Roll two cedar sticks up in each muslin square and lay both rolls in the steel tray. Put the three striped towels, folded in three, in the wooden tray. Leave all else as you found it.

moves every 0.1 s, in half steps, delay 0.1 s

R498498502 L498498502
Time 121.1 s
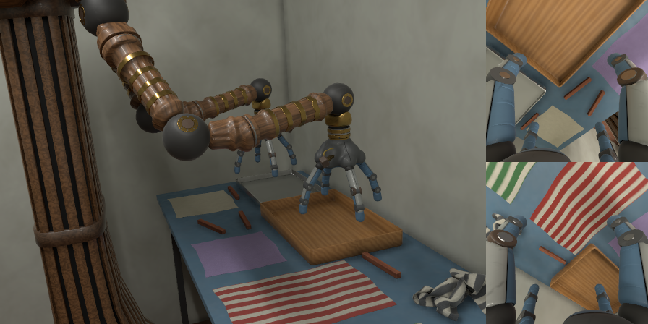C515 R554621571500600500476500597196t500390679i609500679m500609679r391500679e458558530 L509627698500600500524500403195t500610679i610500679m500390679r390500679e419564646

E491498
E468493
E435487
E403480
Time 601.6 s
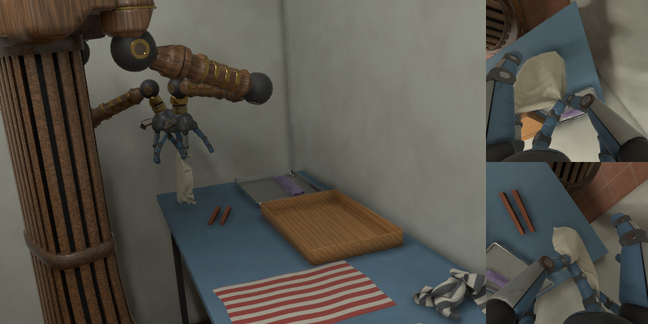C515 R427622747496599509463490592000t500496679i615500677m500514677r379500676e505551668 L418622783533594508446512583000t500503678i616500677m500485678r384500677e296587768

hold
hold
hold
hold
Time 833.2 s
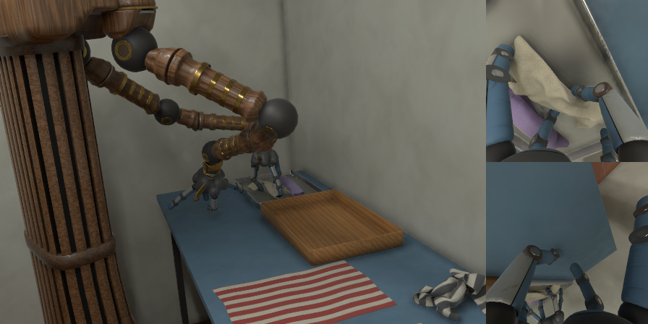C515 R452660701482582554473443578025t500478679i646500658m500522678r354500657e514562581 L511676782500600500409500458035t500525680i628500670m500471680r374500671e412579758

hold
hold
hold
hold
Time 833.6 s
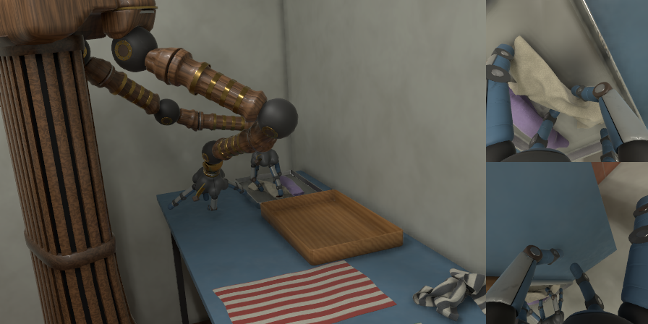C515 R452660701482582554473443578025t500478679i646500658m500522678r354500657e514562581 L511676782500600500409500458034t500525680i628500670m499471680r374500671e412578758

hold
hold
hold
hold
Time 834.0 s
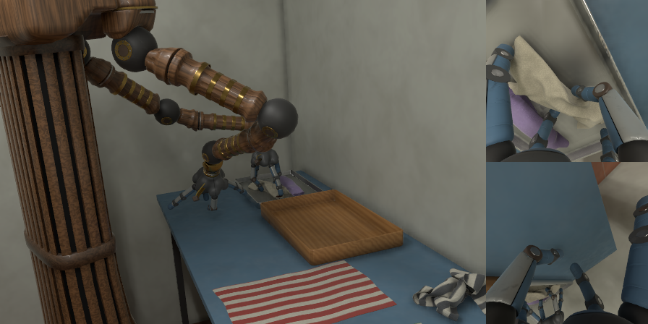C515 R452660701482582554473443578025t500478679i646500658m500522678r354500657e514562581 L511676782500600500409500458035t500526680i628500670m499471680r374500671e412578758

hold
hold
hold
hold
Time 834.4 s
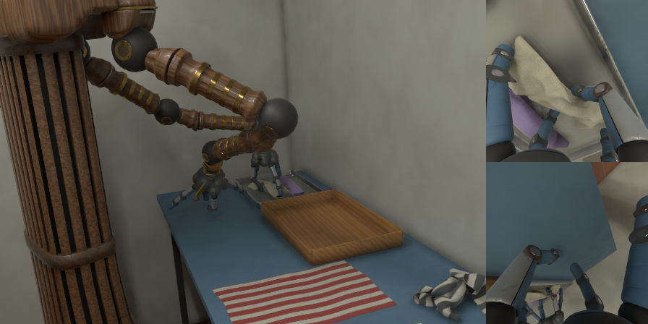C515 R452660701482582554473443578025t500478679i646500658m500522678r354500657e514562581 L511676782500600500409500458034t500525680i628500670m499471680r374500671e412578758

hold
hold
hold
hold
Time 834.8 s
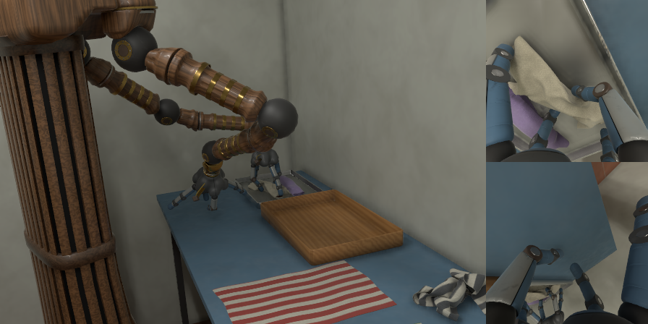C515 R452660701482582554473443578025t500478679i646500658m500522678r354500657e514562581 L511676782500600500409500458035t500525680i628500670m499471680r374500671e412579758

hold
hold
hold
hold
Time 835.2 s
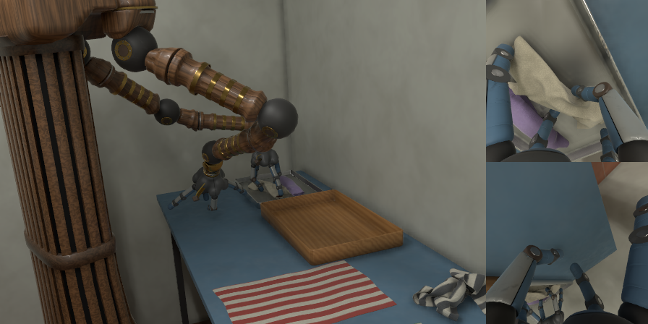C515 R452660701482582554473443578025t500478679i646500658m500522678r354500657e514562581 L511676782500600500409500458035t500526680i628500670m499471680r374500671e412579758

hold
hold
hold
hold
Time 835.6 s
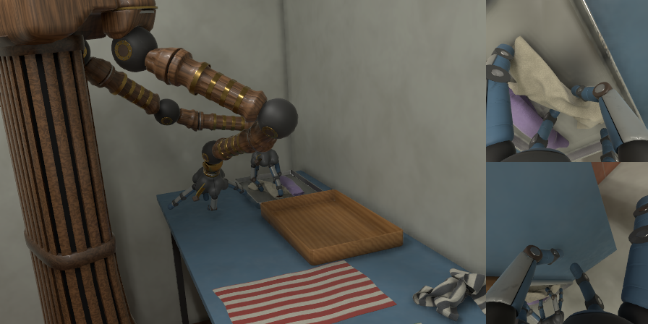C515 R452660701482582554473443578025t500478679i646500658m500522678r354500657e514562581 L511676782500600500409500458034t500526680i628500670m499472680r374500671e412578758

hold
L496496499
L496490499
L496486499
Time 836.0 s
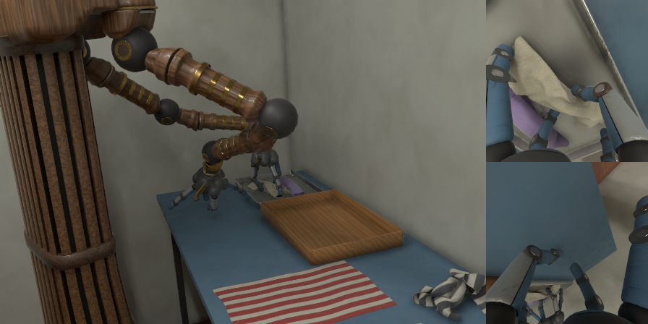C515 R452660701482582554473443578025t500478679i646500658m500522678r354500657e514562581 L511675782500600500409500458034t500525680i627500671m499472680r374500671e412579759

L496486499
L497486500
L497486500
hold
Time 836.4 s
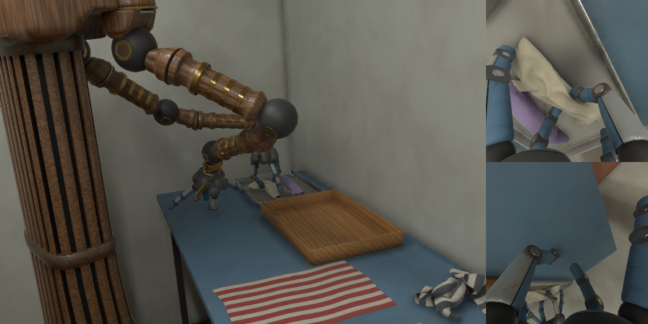C515 R451660700482582554473443578025t500478679i646500658m500522678r354500657e514562581 L511672782500600501409500458020t500519677i626500671m500480677r374500671e411579759

hold
hold
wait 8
L494494501
L494490501500502500500
